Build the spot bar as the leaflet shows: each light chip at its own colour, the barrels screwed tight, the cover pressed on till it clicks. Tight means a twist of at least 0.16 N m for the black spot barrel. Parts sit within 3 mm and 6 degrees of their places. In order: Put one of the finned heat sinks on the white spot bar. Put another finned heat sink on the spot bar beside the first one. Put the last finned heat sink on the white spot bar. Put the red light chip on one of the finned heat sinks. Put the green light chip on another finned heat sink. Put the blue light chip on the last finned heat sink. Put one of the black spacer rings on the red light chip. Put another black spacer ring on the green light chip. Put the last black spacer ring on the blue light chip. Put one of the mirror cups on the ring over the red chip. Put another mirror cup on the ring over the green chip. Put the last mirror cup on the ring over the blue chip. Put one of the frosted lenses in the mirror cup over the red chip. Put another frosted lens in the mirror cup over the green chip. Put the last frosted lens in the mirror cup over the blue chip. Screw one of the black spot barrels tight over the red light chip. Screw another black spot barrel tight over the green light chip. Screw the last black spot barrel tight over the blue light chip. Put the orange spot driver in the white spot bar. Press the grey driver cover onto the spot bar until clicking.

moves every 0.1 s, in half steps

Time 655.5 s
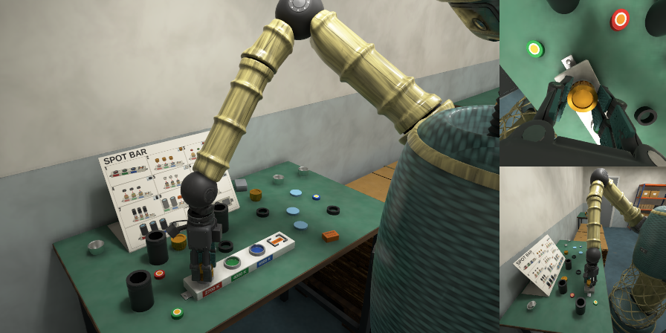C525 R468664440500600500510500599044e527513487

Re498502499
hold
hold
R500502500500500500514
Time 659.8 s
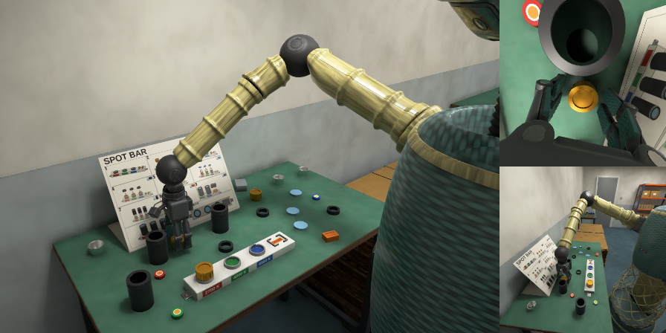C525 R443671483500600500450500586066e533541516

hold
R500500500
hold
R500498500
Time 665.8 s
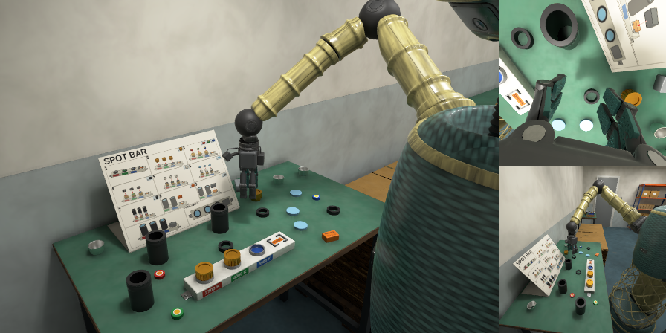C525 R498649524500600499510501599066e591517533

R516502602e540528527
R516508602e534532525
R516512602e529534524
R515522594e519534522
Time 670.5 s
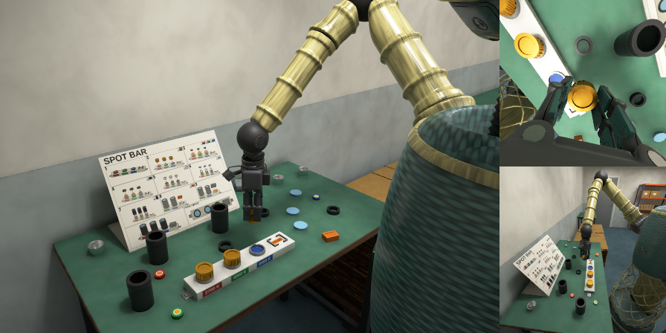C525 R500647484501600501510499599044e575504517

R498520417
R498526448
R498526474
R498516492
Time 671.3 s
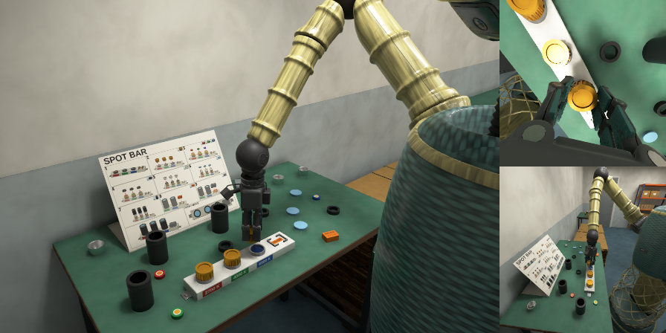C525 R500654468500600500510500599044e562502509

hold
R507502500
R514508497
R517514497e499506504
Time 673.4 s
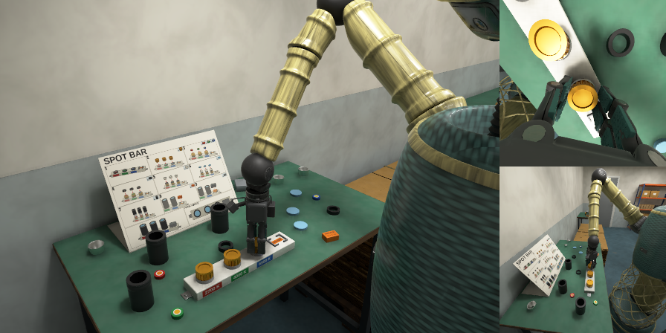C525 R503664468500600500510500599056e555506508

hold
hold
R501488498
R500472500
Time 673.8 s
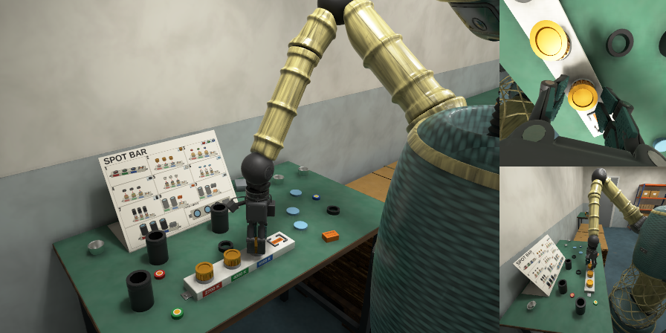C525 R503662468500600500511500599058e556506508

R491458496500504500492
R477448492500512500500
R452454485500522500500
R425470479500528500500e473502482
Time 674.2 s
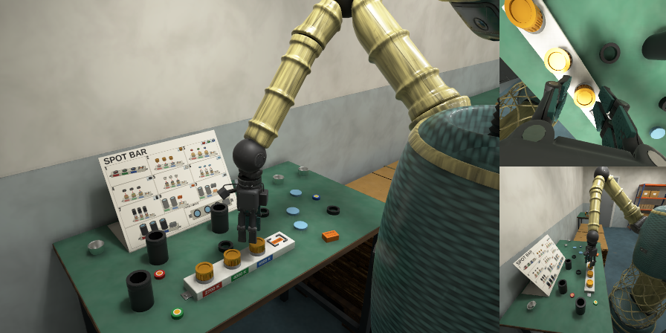C525 R496652466500600500522500597050e560501506

R405484473500530500500
R399494471500532500500
R401500473499532502500
R399504471499532502500e432524462
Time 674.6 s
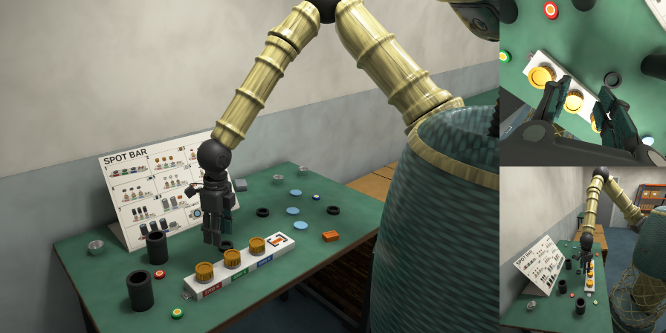C525 R474651460501600500545500589050e546504499

R399510471499532502500e429530462
R397514470499532502500e428532457
R397518470501532503500e430536454
R400522470502532501500
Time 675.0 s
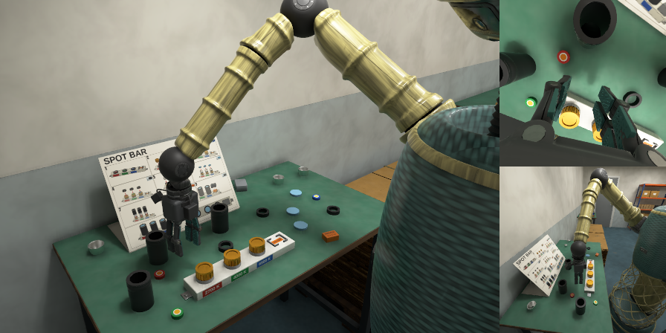C525 R451655454501600500566499575050e531512490

R410528474502530501500
R422538480501528503500
R445540485501522503500
R469536492501516503500
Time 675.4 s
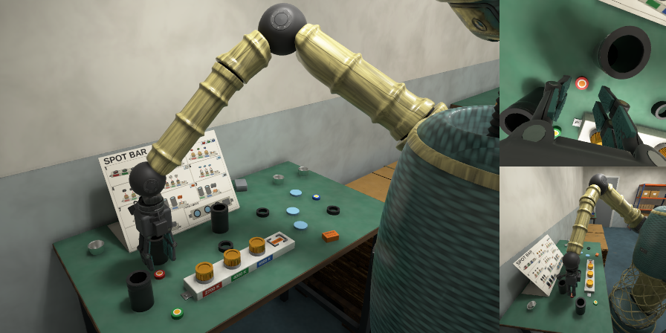C525 R436662450501600500579499561050e517521480

R489524498501510503500e486518496
R500512500e497510505
R501502503e501500503
Re500498500
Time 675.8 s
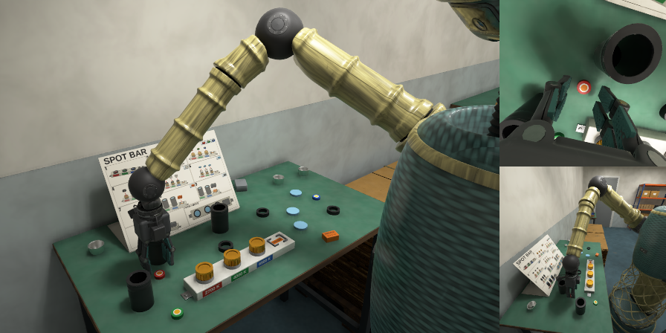C525 R435665450500600500581500558050e515524480

hold
R502508501
R502518504
R502528504
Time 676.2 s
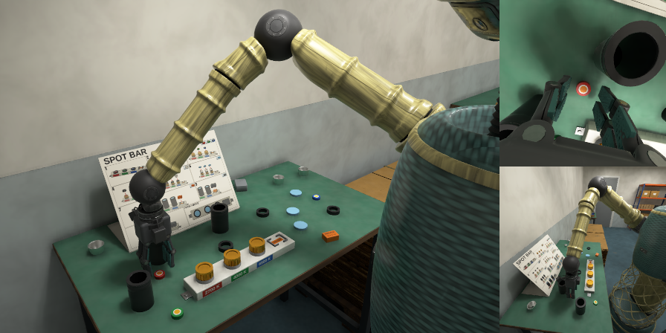C525 R435667450500600500581500559050e515524480

R502534501
R500532500
R500522500
R502512501500500500472
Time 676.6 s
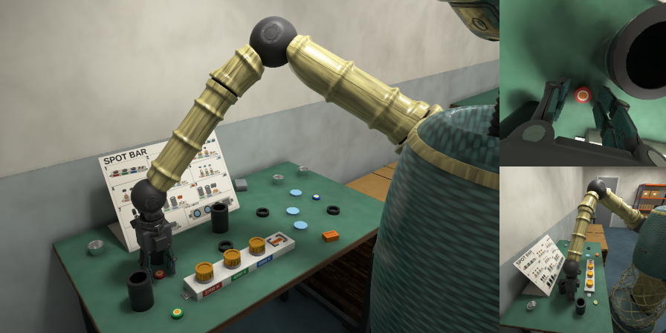C525 R435673450500600500581500559050e512528479

hold
hold
hold
hold
hold
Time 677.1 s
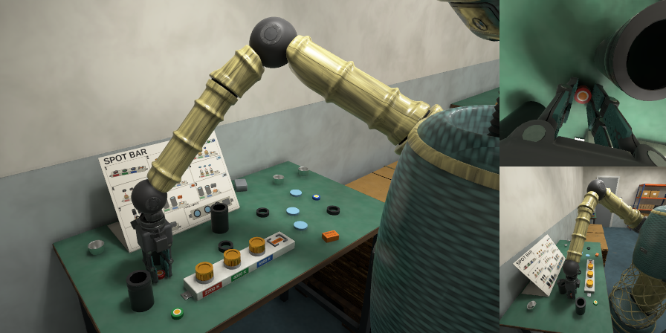C525 R435674450500600500581500559027e512528479

R501492498500498500495
R501474498500494500500
R509450497500484500500
R524428492500466500500e542460530
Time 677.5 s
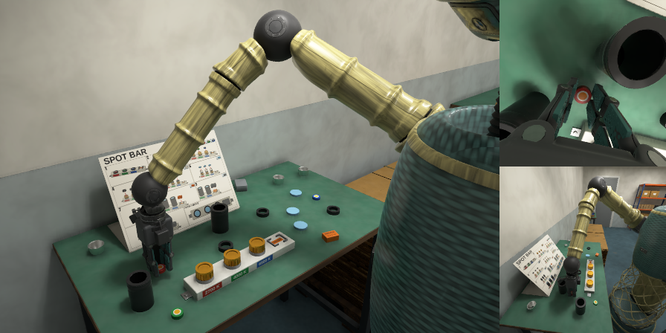C525 R436668450500600500577500564027e514525480

R545418487498452499500
R564422480498448499500
R576434476501446498500e560450533
R583442473501446498500
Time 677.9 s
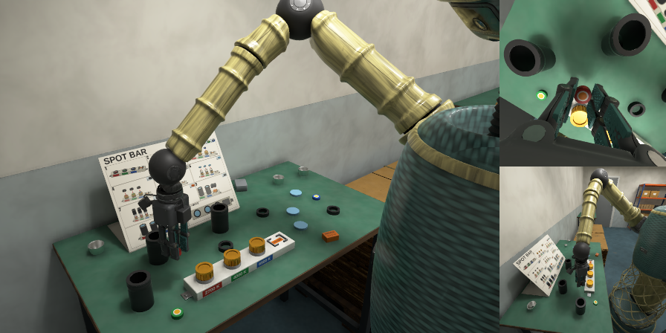C525 R451650445499600500543500590027e528513487

R579460475499450497500
R568486478499458497500
R547508483499468497500e516500520
R525522491499478497500
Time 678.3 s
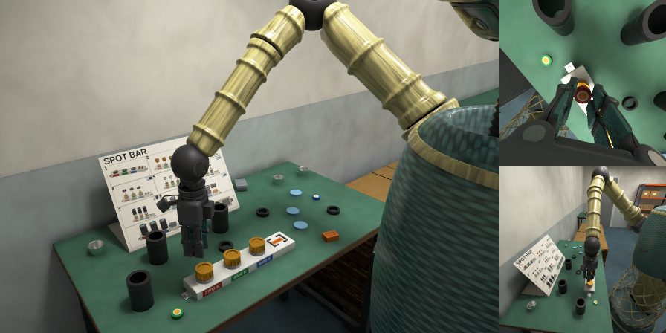C525 R464647441500600500517500599027e536508492

R509522497498488499500
R503512499500494500500
R500504500
hold
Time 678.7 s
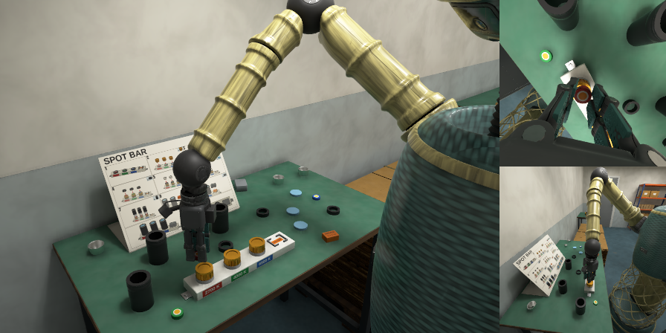C525 R465650441500600500511500599027e534510493

R500500500
hold
hold
R508504498
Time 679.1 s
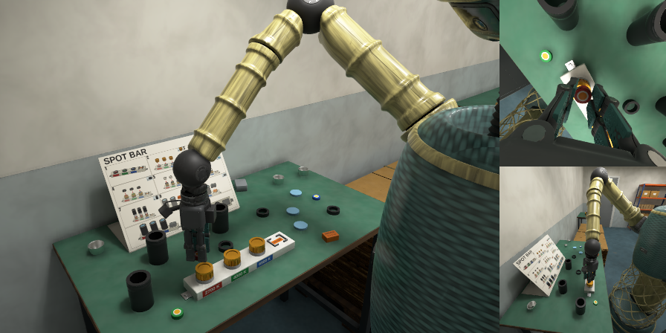C525 R465650441500600500511500599027e534510493

R514510497
R514514497
R511518498
R508520498
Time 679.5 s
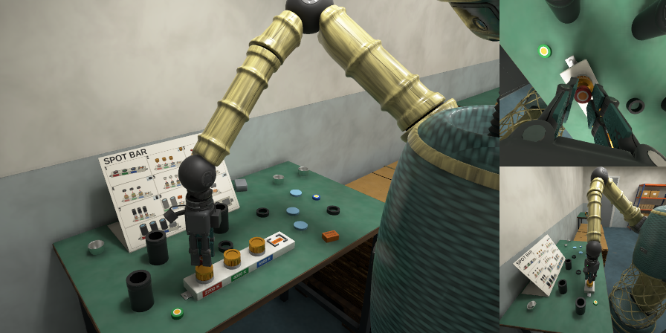C525 R468653440500600500511500599027e534510492

R504520498
R501518498e491512503
R500514500
R499512502
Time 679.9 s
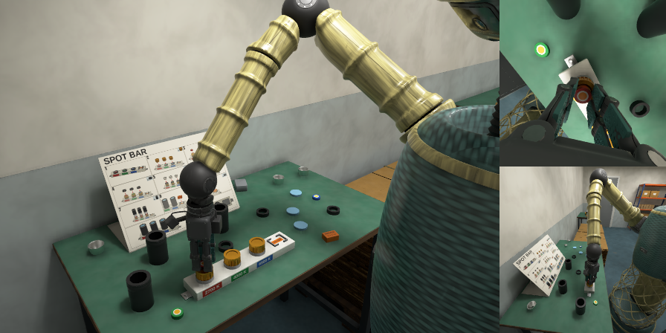C525 R468658440500600500511500599027e532512491

R500512500
hold
hold
hold
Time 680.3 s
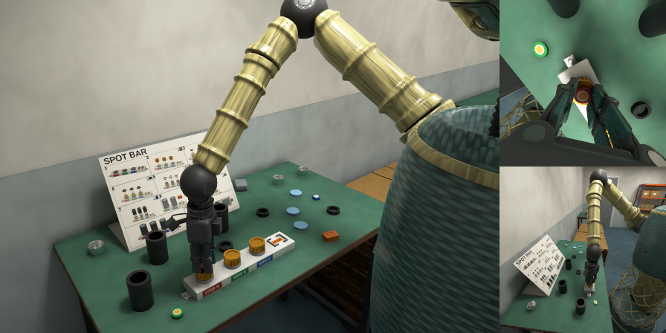C525 R468659440500600500511500599027e531513491

R500500500500500500515
hold
hold
hold
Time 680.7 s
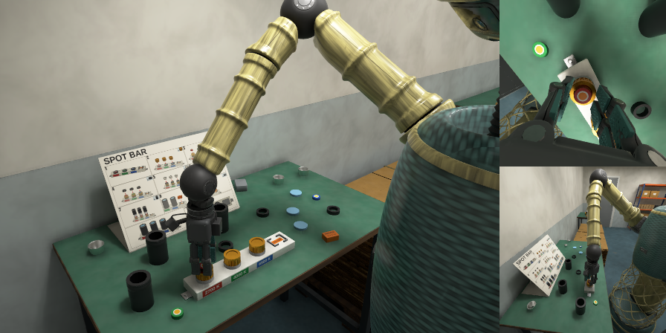C525 R468659440500600500511500599042e531513491

R500496500500500500508
R500484500
R498468496500504500500
R492458483500510500500
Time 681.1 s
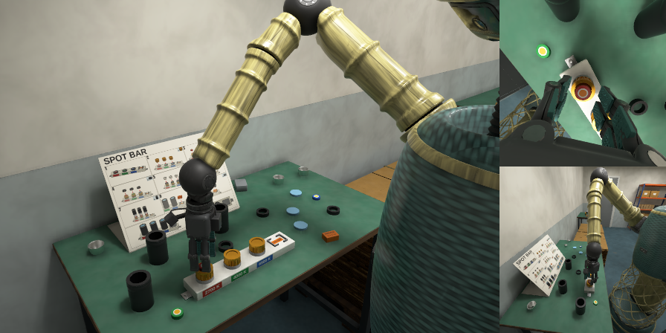C525 R468655440500600500512500599050e532511491

R483456467500516500500
R469476446500522500500e480490458
R459500427500526500500e456504440
R455524420500528500500e442514425
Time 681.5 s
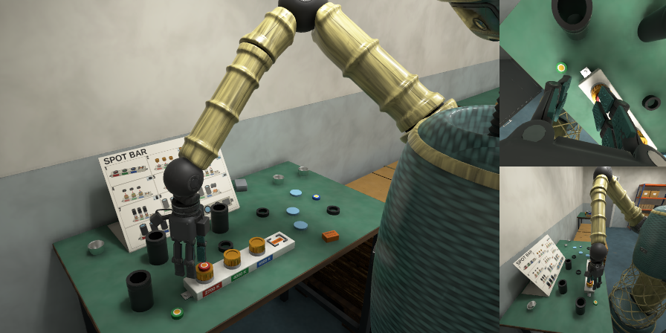C525 R461651427500600500530500595050e528508482

R457536424500528500500
R468548440499526502500
R477554458499522502500
R488546478499516502500
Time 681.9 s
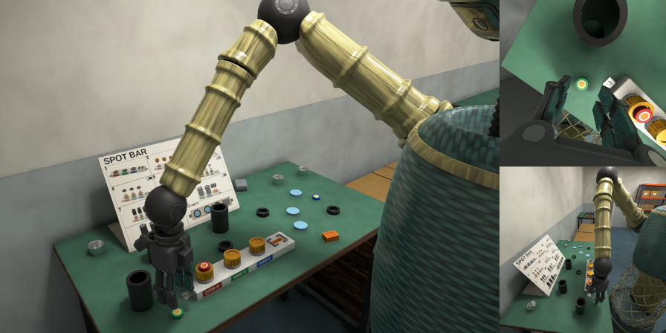C525 R454660416501600500546500589050e516513466

R494532491499510502500e481518485
R499516497
hold
R502500501500500500500
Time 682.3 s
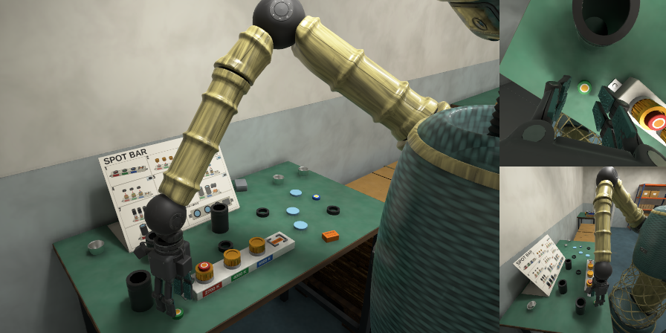C525 R454665415500600500550500587050e513516464

hold
hold
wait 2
R499500502
hold
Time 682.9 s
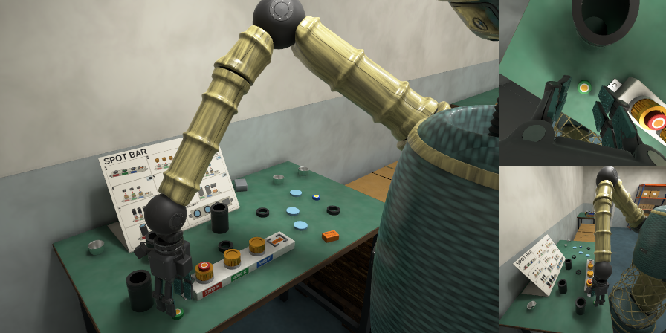C525 R454665415500600500550500587050e513516464

R502500501
hold
hold
R499512502
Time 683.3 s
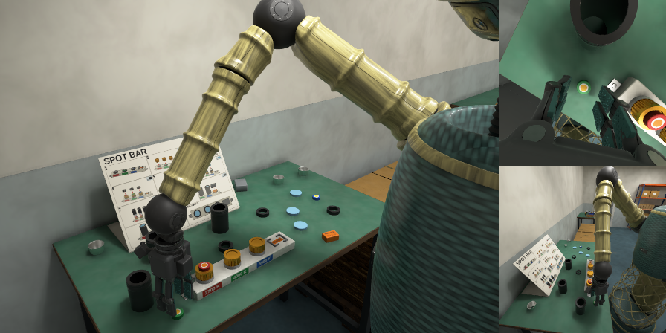C525 R454665415500600500550500587050e514516464

R501524503
R502532504
R502534501
R500528500
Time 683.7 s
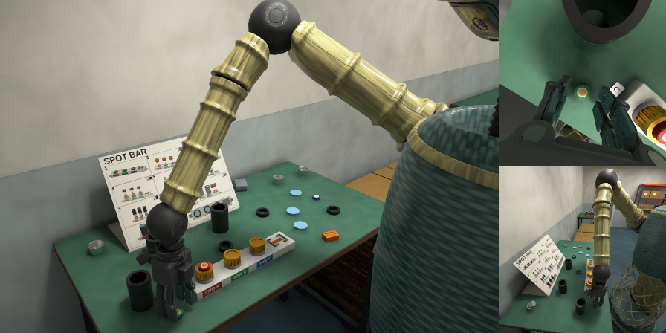C525 R454670416500600500550500587050e511519463

R500520500
hold
hold
hold
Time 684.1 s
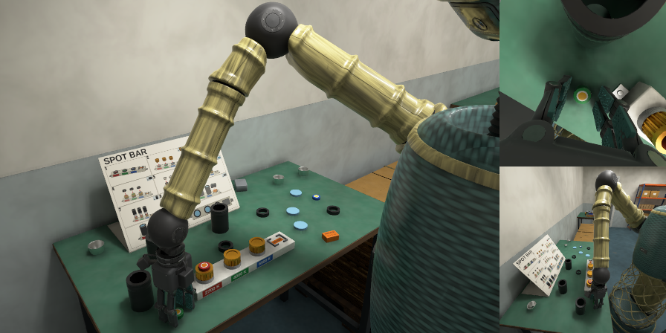C525 R454674416500600500550500587050e509520462

R500500500500500500472
hold
hold
hold
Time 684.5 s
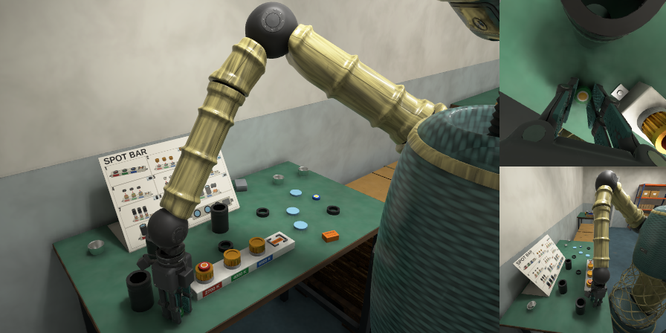C525 R454674416500600500550500587027e509521462

hold
hold
R501490498500500500495
R500476500e511488512
R504456505500496500500e523478523
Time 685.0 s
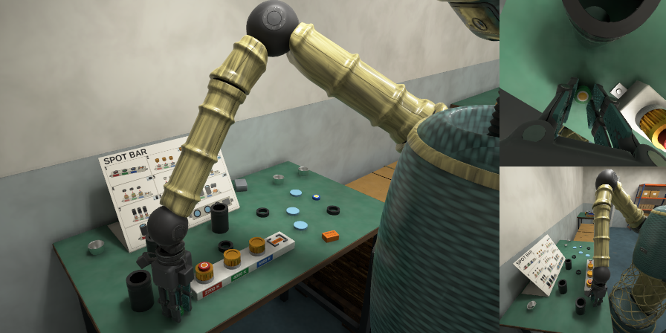C525 R454672416500600500550500587027e511519463

R509436511500488500500e537466534
R518426524500484500500e547460545
R527426539500484500500e556458554
R538438551501484498500e561464564
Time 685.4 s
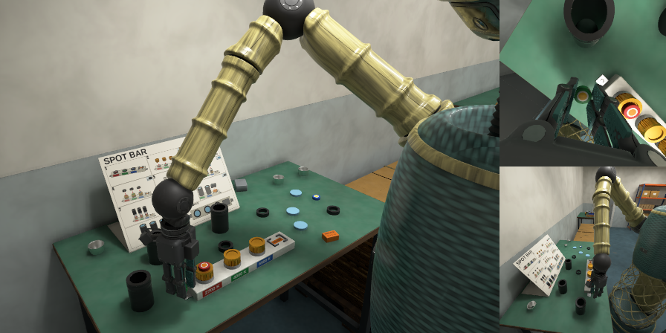C525 R457658420500600500542500591027e521510472

R546448564499482497500
R551458572499482497500
R553468576500482500500
R556476575500482500500e568484567
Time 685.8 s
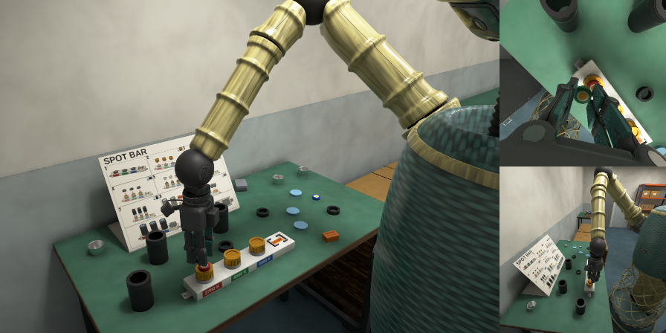C525 R469647436499600499527501596027e536504487

R557484576501482498500e568494571
R551498572501484498500e557500562
R545514563501486498500e542508549
R532524543501488498500e521512530
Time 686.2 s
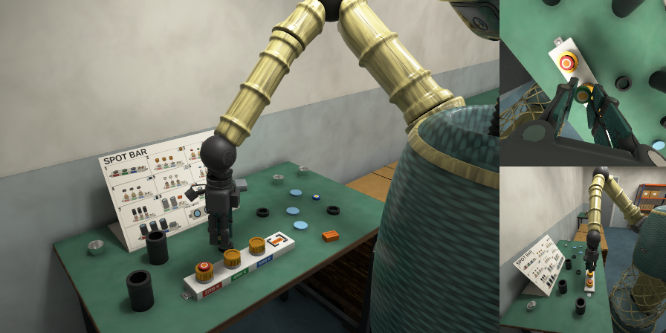C525 R480646452500600499515501599027e550504501

R516526520501492498500e501512513
R504520508503496499500e492508502
R501510503502498501500e494504498
hold
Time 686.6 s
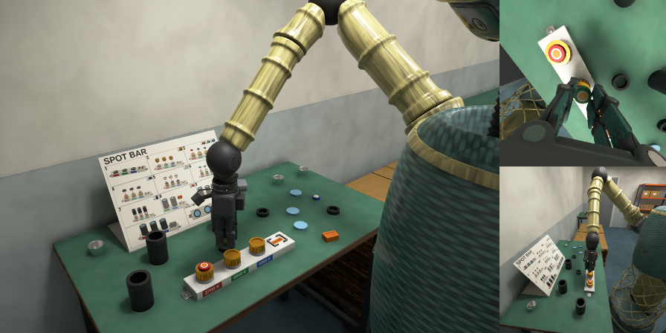C525 R482650455500600500511500599027e549506503

R501500498
hold
hold
hold
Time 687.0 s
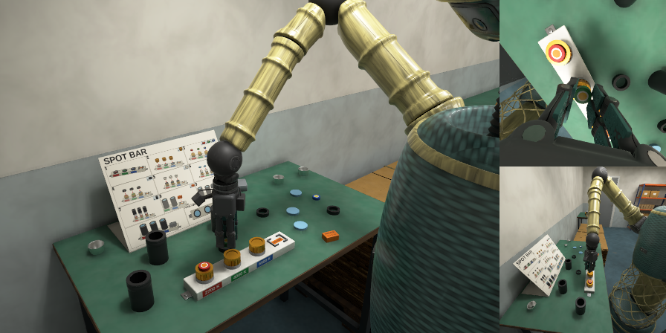C525 R483650455500600500511500599027e549506503

hold
R506504499
R513510499
R516516498
R514518497
